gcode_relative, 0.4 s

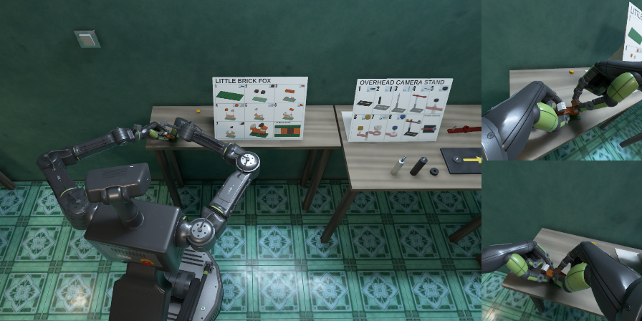R 552 68 832, -2 50 -87, 99 12 4, 2, tips 19 35 124, 16 60 125, 7 45 63, -10 43 56, -22 42 51. L 551 101 800, 7 -77 -64, -100 -6 -3, 3, tips 15 -35 124, 16 -61 125, 6 -45 63, -10 -43 56, -22 -42 50. Base. Camera -354 -431 2108, 54 10 -84, 19 -98 0

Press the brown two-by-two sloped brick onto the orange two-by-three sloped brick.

T1 G91 G1 X-1.1 Y0.2 Z0.2 A0.0 B0.0 C0.0 S0.0
T2 G91 G1 X0.0 Y0.0 Z0.0 A0.0 B0.0 C0.0 S0.0
